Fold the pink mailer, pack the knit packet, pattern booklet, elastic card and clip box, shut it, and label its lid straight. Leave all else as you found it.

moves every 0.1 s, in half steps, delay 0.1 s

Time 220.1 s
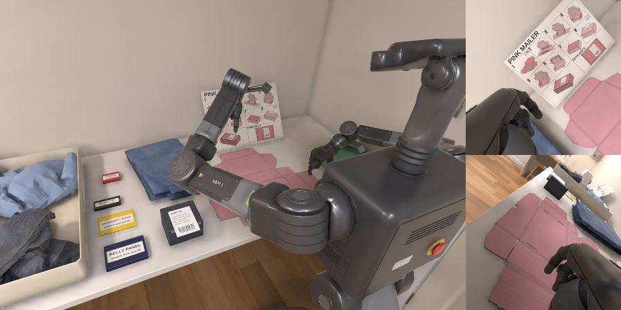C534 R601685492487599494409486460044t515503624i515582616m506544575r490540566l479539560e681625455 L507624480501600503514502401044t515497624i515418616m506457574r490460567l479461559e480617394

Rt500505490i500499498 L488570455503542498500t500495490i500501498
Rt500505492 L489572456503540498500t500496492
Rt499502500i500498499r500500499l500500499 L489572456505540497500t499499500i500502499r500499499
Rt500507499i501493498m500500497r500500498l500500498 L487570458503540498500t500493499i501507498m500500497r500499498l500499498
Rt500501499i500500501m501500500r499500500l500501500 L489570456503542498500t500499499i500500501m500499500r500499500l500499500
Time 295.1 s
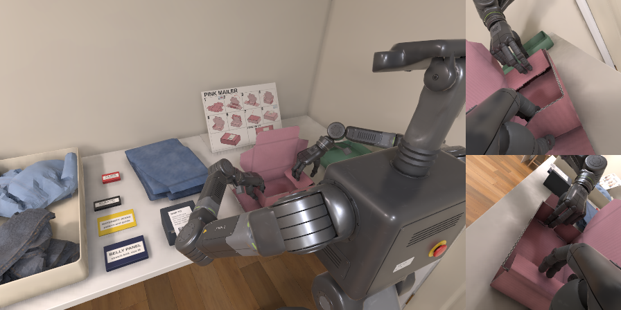C534 R585681482495600499407495463060t515509624i524584625m506584625r490540566l478539559e675626458 L535691457526596508415527455000t518459623i525447626m508447626r490458556l479459551e488653370

R498502504
R497502502
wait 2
R498504501500498500500t500506500i500495500m500495500 L498526497494500499500
R498508501t500512500i500489500m500489500 Lt502472486r500499500
R498510501498498501500t500513500i500488500m500501500 L498528497496500501500
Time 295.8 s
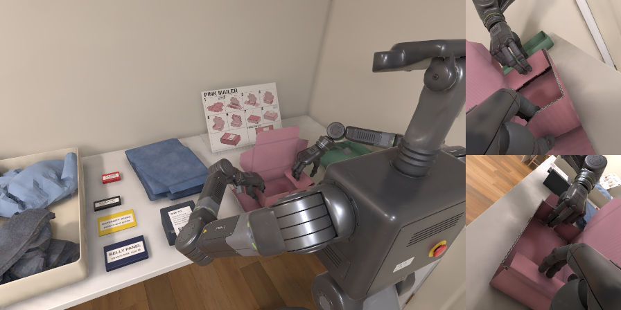C534 R585682483495600499407495463058t515510624i524583625m506584625r490540566l478539559e675626458 L535691457526596508415527455000t518459623i525447626m508447626r490458556l479459551e488653370

R500510503t500511500m500503500 L498528497496498501500
R500510503498498501500t500503499i500499499m500498499r500500499 L498528497498498501500
R500510503m500494499r500500498l501501499 L498528497
R500510503498498501500t500502499i500497499m500490499r500500497l501501498 L498528497497500502500
R500510503i500497500 L498528497497500502500
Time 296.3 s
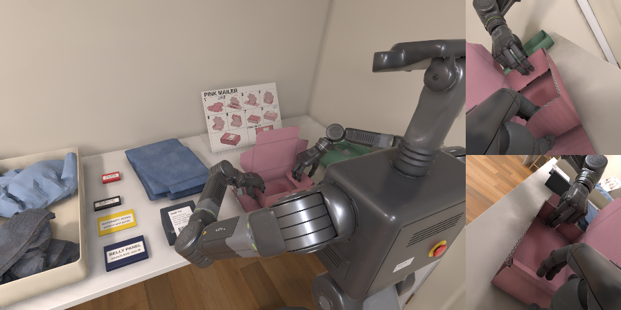C534 R585684483494600498408494461039t515523624i524575625m506578625r490540565l479539559e674627458 L535691457524596511415527455000t518458623i525447626m508447626r490458556l479459551e488654369

R500512503500498503500l500500499 Le500500497
R500512503t500502500i500497500m500497500
R500512503t500502500m500497500
R500510503500498500500t500502500i500497500r500501499
Rt500502500i500497500m500498500
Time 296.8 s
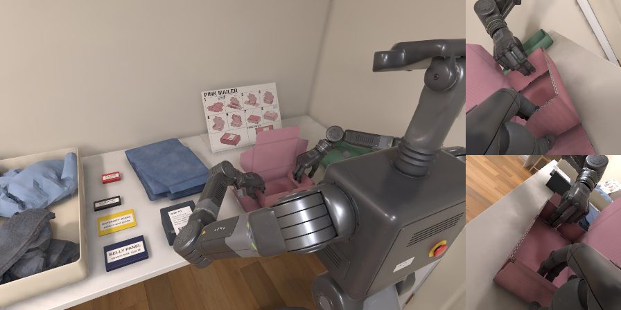C534 R585686483492600497409492460031t515526623i524572625m506572624r490540563l479540557e674628457 L535691458523596513414526456000t518458623i525447626m508447626r490458556l478459551e487653369

R501506502t500502500m500498500
Rt500502500i499497500m500497500
Rt500502500
Rt500502500i500497500m500497500
Rt500502500i500497500
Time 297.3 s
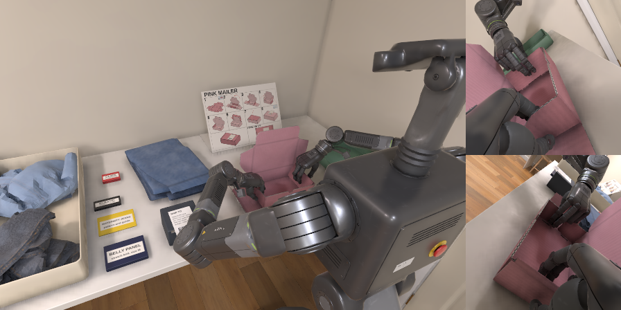C534 R585686483492600498409491460026t516528623i523569625m506569625r490541562l479540557e674629457 L535691458523596513414526456000t518458623i525447626m508447626r490458556l478459551e487653369

Rt500502500i500496500m500497500l500500499
Rt499496501i500499500m500500501r500499504l500500502
hold
Rr500499505
R500510500t500503501i500499500r500500503l501500501
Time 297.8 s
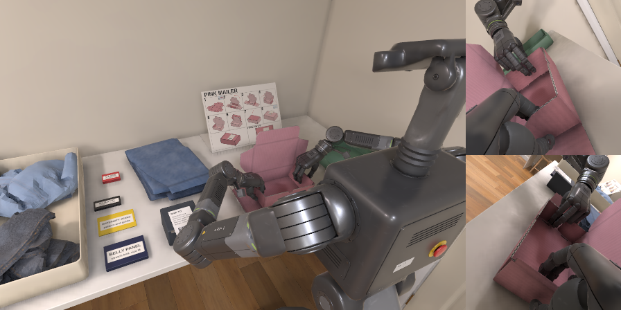C534 R585686483492600498409492460026t515527624i524569625m506569626r490540564l478539558e674628457 L535691458523596513414526456000t518458623i525447626m508447626r490458556l478459551e487653369

R500518500t500504500i500499500
R500526500t500505500i500499500
R500534500t500505500r500500502
R502538499
R502538499497500495500t500504500
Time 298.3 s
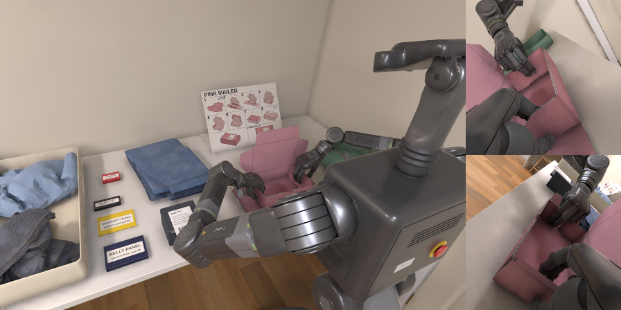C534 R585687483490600499409491460022t515531624i524569625m506569626r490540562l479539559e674629457 L535691457523596513414526456000t518458623i525447626m508447626r490458556l478459551e487653369

R504538499495500493500t500504499i500497500m500496499e492504503
Rt501512496i499494499m500493498r500500503l500500498
Rt502518493i499491497m499490496r500500501
Rt502519493r500501499l501500497
Rt502519493i499493498m500493497r500500499
